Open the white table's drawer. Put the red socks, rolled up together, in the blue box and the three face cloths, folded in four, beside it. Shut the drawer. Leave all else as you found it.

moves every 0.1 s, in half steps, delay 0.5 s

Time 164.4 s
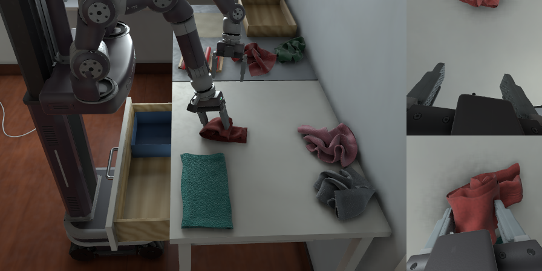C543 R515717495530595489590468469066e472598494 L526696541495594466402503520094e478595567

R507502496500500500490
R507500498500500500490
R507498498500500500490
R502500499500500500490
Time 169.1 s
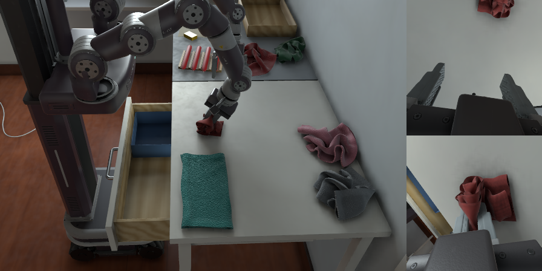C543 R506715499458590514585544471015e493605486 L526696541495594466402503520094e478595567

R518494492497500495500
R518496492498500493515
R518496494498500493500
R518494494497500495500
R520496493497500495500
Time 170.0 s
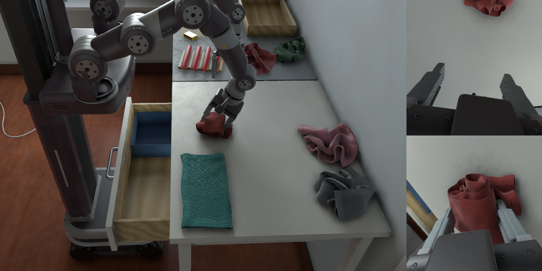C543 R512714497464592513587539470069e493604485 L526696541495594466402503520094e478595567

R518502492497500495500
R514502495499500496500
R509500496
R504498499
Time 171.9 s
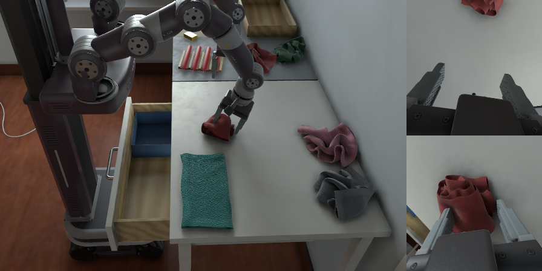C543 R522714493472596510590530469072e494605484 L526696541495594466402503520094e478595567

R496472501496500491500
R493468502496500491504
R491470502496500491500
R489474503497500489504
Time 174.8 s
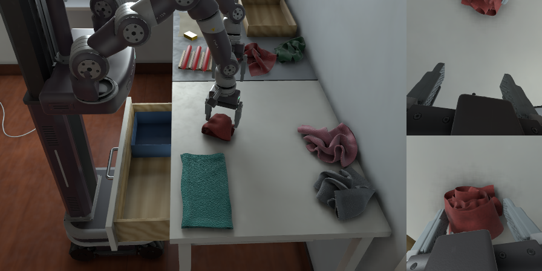C543 R520715499500600500595500467092e487596492 L526696541495594466402503520094e478595567

hold
hold
hold
hold
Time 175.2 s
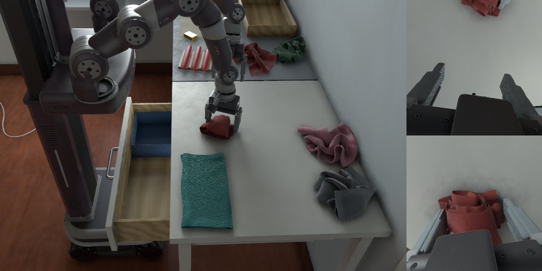C543 R520720499500600500595500467092e489599492 L526696541495594466402503520094e478595567

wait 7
R498502500501500504489
R498502500502500509474
R498502500
R498502501501500502490
R496500501501500502490
R496500501500500500490
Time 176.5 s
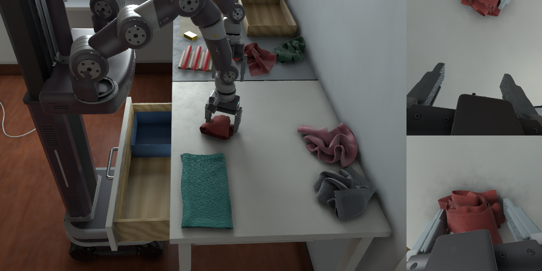C543 R520720499499600501595501468092e489599492 L526696541495594466402503520094e478595567

R496502501500500500490
hold
R498500500500500500503
R498500500500500500490
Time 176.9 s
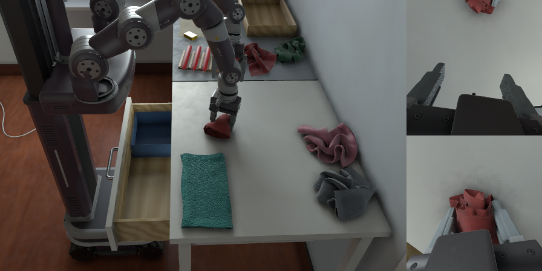C543 R519720499494600502594506467057e490601492 L526696541495594466402503520094e478595567

R498500501500500498490
R498500501500500498490
R498502501500500500490
hold
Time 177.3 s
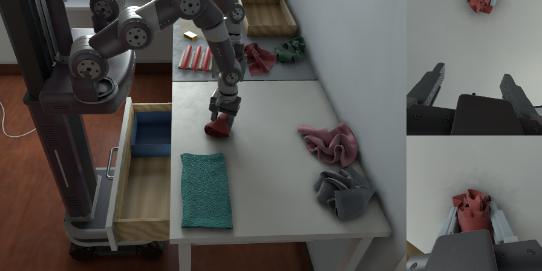C543 R519720499493600502594507468050e490601492 L526696541495594466402503520094e478595567

R498502500
hold
hold
hold
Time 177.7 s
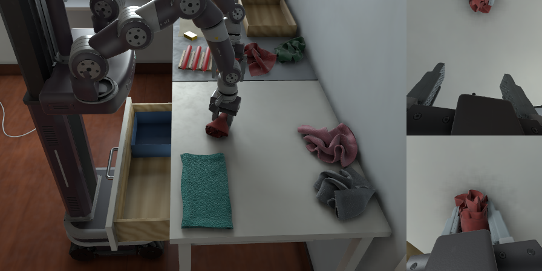C543 R519720500494600502594507468032e490601492 L526696541495594466402503520094e478595567

hold
R496498501498500500492
R496492501
R494484501500500498500
R494478501500500498490
R493474502499500498500
R495476503499500498504
R498486501
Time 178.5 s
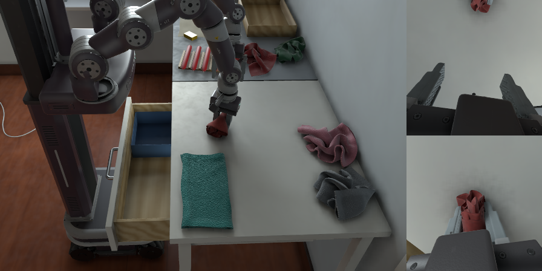C543 R519720500493600502594507468029e490601492 L526696541495594466402503520094e478595567

hold
R498498500
hold
hold
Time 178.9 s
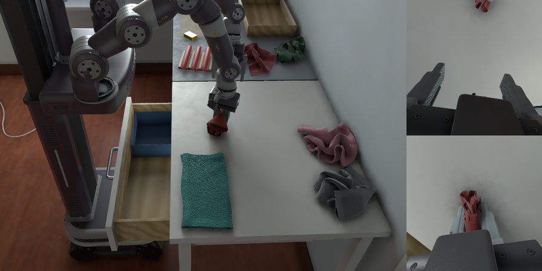C543 R518716500495600501594505468023e488597492 L526696541495594466402503520094e478595567

hold
hold
hold
hold
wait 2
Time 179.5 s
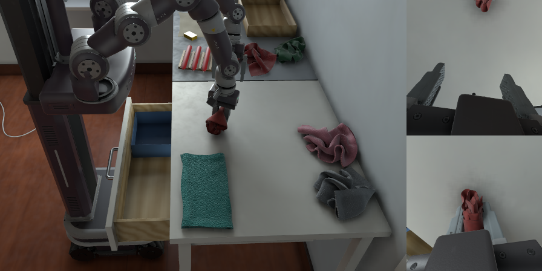C543 R518714500495600501594505468028e487595492 L526696541495594466402503520094e478595567

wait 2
R498492500 L495494511502498500500
R498486501500498498500 L490488524
R495480503499498498500 L487482538504496501500
R493474502499498498500 L485480546506496499500
R495470503499498496500 L481480553506494499500
R493472504499498496500 L480478557506494501500
R492476506499498496500 L479480561508494502500
R492480506499496498500 L477484560508494502500
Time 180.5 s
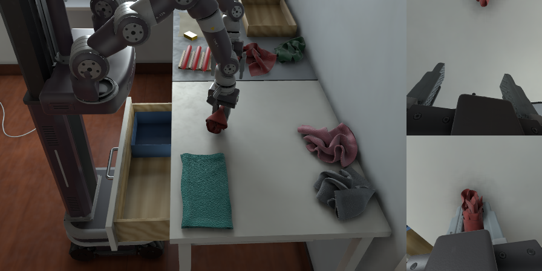C543 R517712500496600501595504468028e485593492 L524694545496595468402502518094e476592569

R492482508500494500500 L476488558508494502500
R492482508500494500500 L478488558508494502500
R489484510500492500500 L475488560508494502500
R487486511500492500500 L473490559508494500500
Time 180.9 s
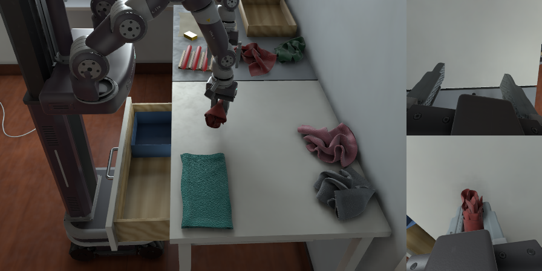C543 R516706501499600500595501470028e481589493 L521690558497596472401501514094e472587574

R488488514500492500500 L473490559508492500500
R488488516500492500500 L473492559506492501500
R486490517500490500500 L473492559506494501500
R486492517500490500500 L474494557508494502500
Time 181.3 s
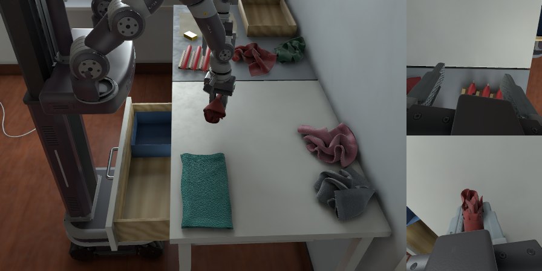C543 R515703503500600500597500474028e479586493 L516688569497597476400500510094e469584578

R486492517500492500500 L474494555508494502500
R486494517500494500500 L474496549506494501500
R488496514502494500500 L478498540506496501500
R491498510502494500500 L485498529
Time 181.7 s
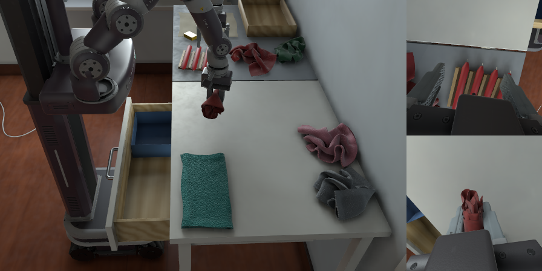C543 R513700506500600500598500480028e477584495 L511686583498598480400499504094e464581583

L492498515504498501500
hold
hold
hold
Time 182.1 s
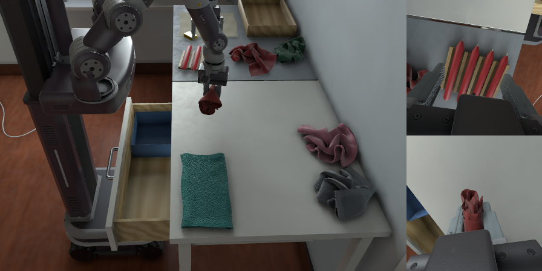C543 R510699510500600500599500486028e474583497 L506685594498599484400498499094e460580588

R496498499
hold
L499498498
hold
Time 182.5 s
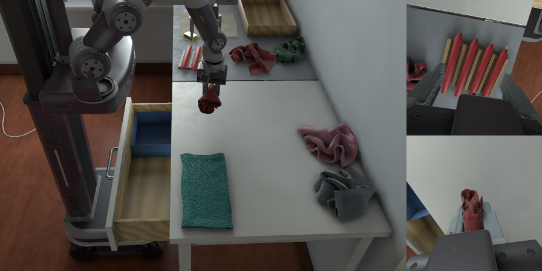C543 R509699511500600500599500488028e474583498 L504685597498599486400498498094e460579589

L499498498
hold
hold
B497498500
B490493500
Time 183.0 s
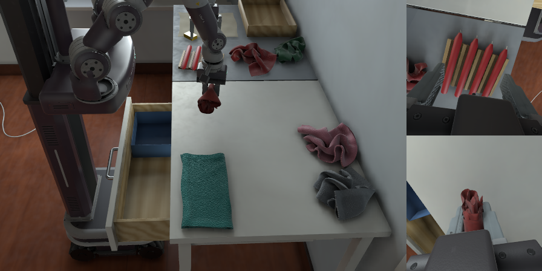C543 R509699511500600500599500488028e474583498 L505685597498599486400498498094e460579589

B479485500
R493496494500500498500 L491494494500500498500 B469477500
B460471499
B454468499
B451466500
B451465500
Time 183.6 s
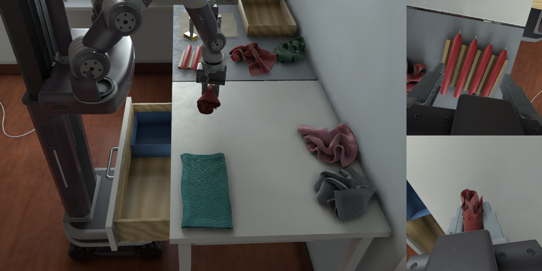C543 R508700510499600500599501488028e472583496 L503686596498599486400497498094e458579588

L502500500 B453466499
B458470499
B466475500
B475482500
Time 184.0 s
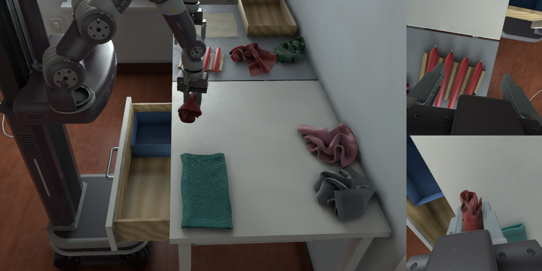C543 R491699497500600500599500488028e456582484 L487685583499599486400498499094e441579575

B485490500
hold
hold
hold
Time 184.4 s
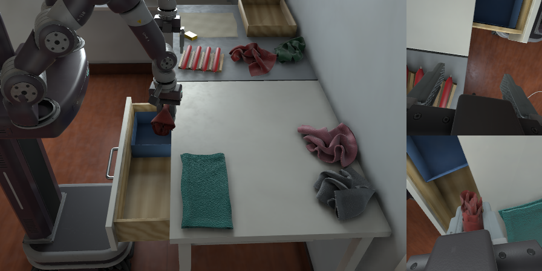C543 R469699479500600500599500488028e433583465 L465685565499599487400498499094e419579556

hold
hold
hold
hold
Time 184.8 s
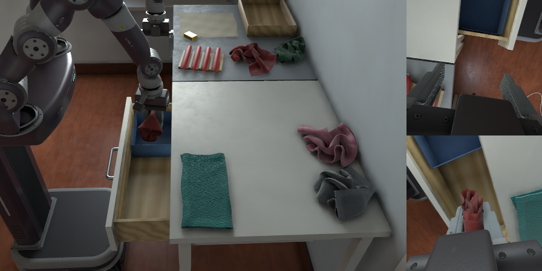C543 R464699475500600500599500488028e429583462 L460685561499599487400499499094e415579553

L491508496502500500493
L481518491504500499479
L472528487504498499500
L465536483506498499483
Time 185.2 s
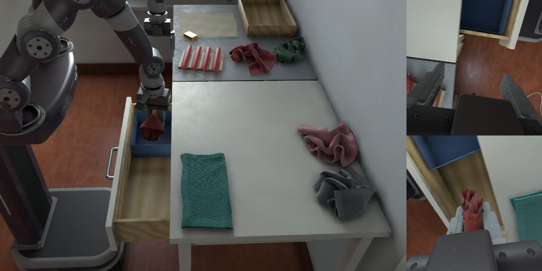C543 R465699476500600500599500488028e429583463 L460685562498599486400498499094e415579554

L463544483508498500500
L461548482508498500484
L462550485509498498500
L462550485509498498483
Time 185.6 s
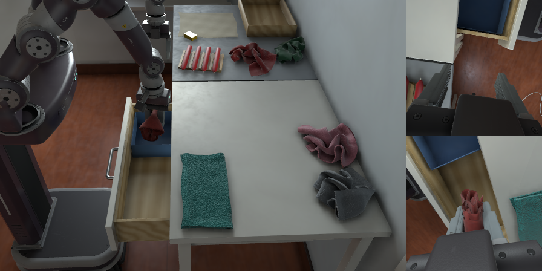C543 R465699476500600500599500488028e429583463 L459688561499599488400498499073e415579553

L464552485509498498500
L466552486509498498488
L468554486
L470556487502500500489
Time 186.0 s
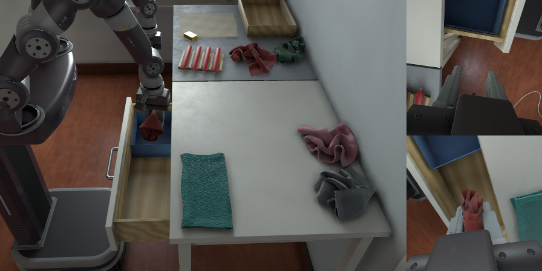C543 R465699476500600500599500488028e429583463 L451697557499600493400499497040e416581551

L472556489
Re500500502 L476556490e522550501
L481556493e526550504
L484552496e532548506
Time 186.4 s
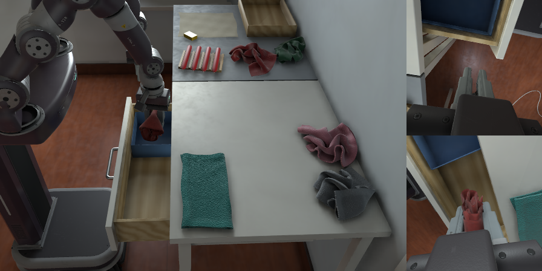C543 R465699476500600500599500488028e429583463 L444709554500600499400500495011e421587550

L490542498e528540505
L494530499e520530503
L496514499
L498502500
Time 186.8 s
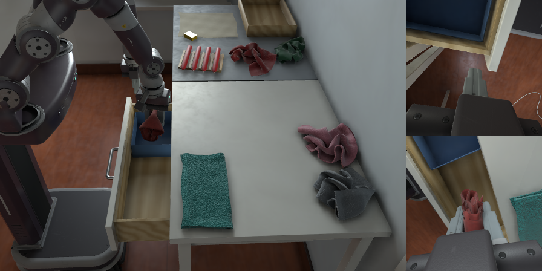C543 R465699476500600500599500488028e429583463 L438723552500600500400500495000e427597550

hold
hold
hold
hold
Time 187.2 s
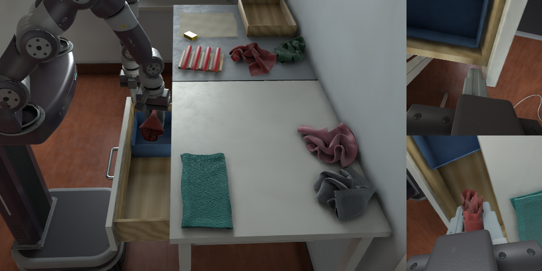C543 R465699476500600500599500488028e429583463 L436733551500600500400500495000e433606551

L496498499
L492498498
L488498499
L488498499
L488498499
L484498498500498500500
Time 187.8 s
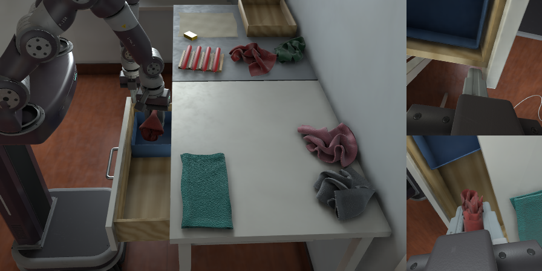C543 R465699476500600500599500488028e429583463 L436733552500600500400500495000e433606551

R498498500 L480498497
L474500496
L474500496
L474500496
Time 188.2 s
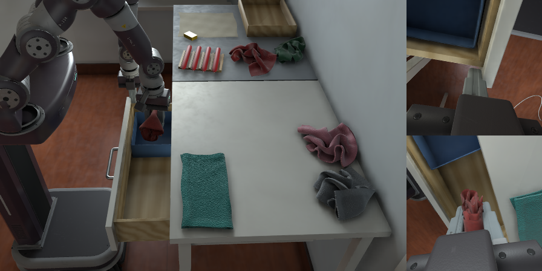C543 R465699476500600500599500488028e429583463 L434733551501600500400501495000e432606551

L474500496
L474500496
L474500496
L474500496
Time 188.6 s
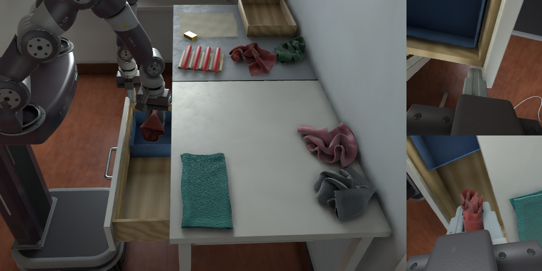C543 R465699476500600500599500488028e429583463 L433733551501600500400501494000e432606551

L474500496
L474500496
L474500496
L474500496
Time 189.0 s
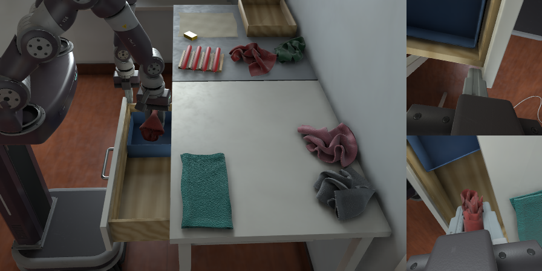C543 R465699476500600500599500488028e429583463 L430733551502600500400502495000e431606552

L474500496
L476500496
L476500496
L474500496
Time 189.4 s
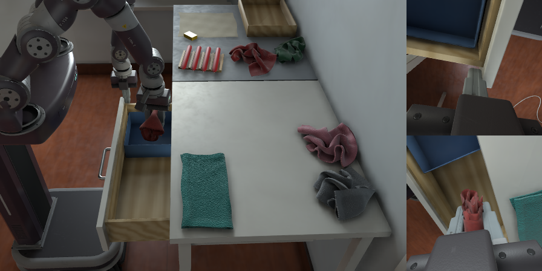C543 R465699476500600500599500488028e429583463 L428733551501600500400502495000e431606552

L474500496
L474500496
L474500496
L474500496
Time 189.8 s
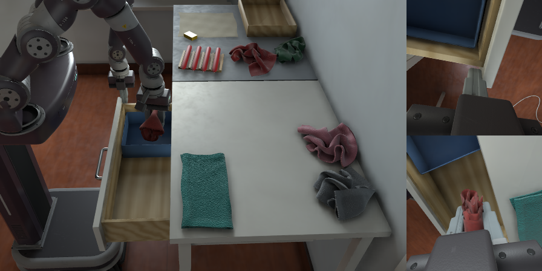C543 R465699476500600500599500488028e429583463 L425733551501600500400502495000e431606552

L474500496
L474500496
L474500496
L476500496
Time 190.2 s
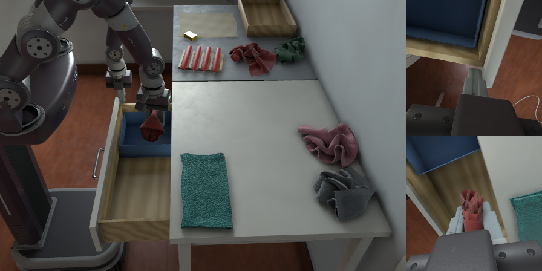C543 R465699476500600500599500488028e429583463 L423733551501600500400502495000e430607553

L476500496
L474500496
L474500496
L474500496
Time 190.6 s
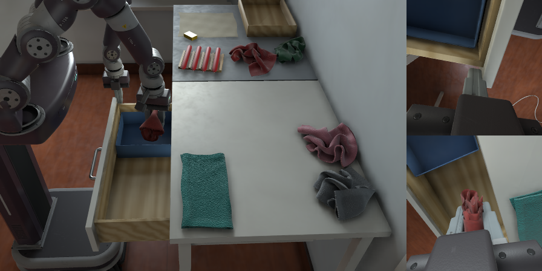C543 R465699476500600500599500488028e429583463 L420733551502600500400502495000e430607553

L475500494
L475500494
L475500494
L475500494
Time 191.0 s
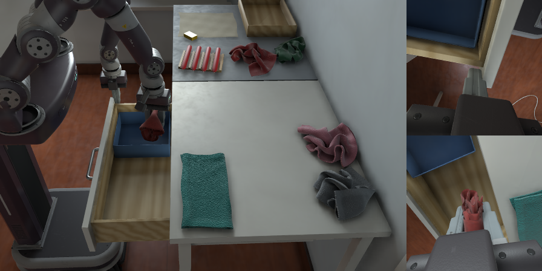C543 R465699476500600500599500488028e429583463 L418733551501600500400501495000e429607554

L474500496
L477500494
L481500495
hold
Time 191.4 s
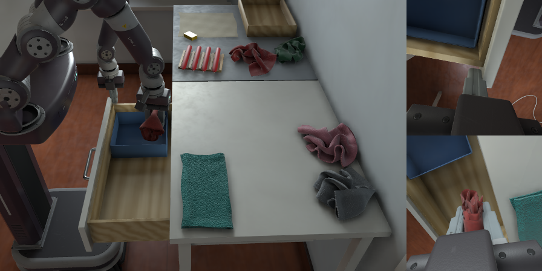C543 R465699476500600500599500488028e429583463 L415733551502600500400502495000e429608554

hold
R493498504500506500500 L487496495500498502510
R488498514500514500500 L488490497499498504509
R485498521500522500500 L488480497499500504500
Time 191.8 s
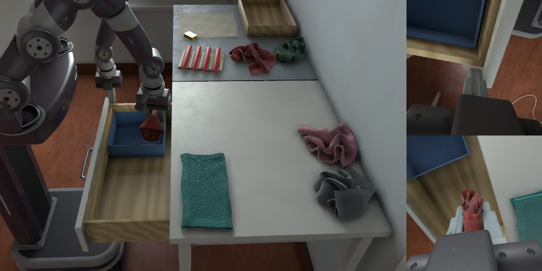C543 R465699476500600500599500488028e429583463 L413733550502600500400502495000e428608555

R481500526500526500500 L494474499500500502507
R480500532500530500500 L500472500
R479502536500534500500 L500470502499500504508
R479502538500534500500 L503466505
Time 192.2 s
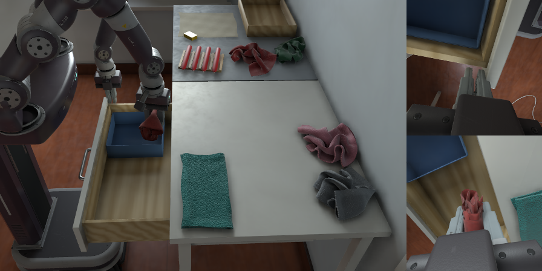C543 R464699477500600500599500484028e429583463 L413733550501600500400501494008e428608555

R479502538500534500500 L503466505500500502510
R479504538500534500500 L513470507
R480506540500534500500 L519470509500500502508
R480506540502534500500 L520468511
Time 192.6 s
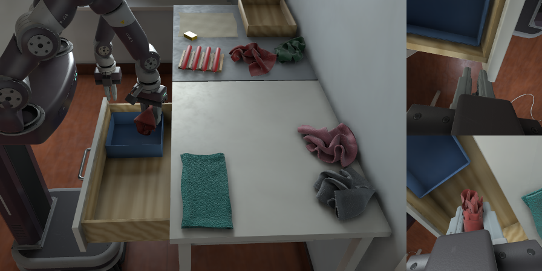C543 R461700483500600500593500464028e428583467 L414728551501600500400501494018e427604555

R478506542502536500500 L521468513500500500509
R478508542500536500500 L523468516
R478510542500534500500 L527468517500500500509
R480512542502534499500 L529468517
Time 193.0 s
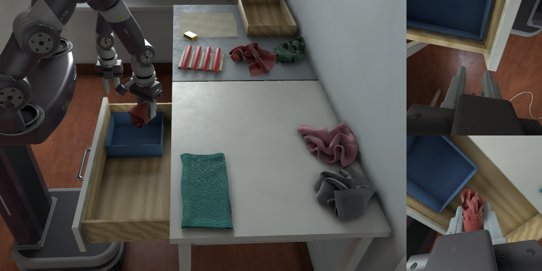C543 R456701493500600499579499439028e425584474 L416720553499600499400499494037e422594554

R482514543502534499500 L530466520500500500508
R480518540500534500500 L530468520
R480522539500534500500 L530470520500502498507
R483530537502534500500 L532468520
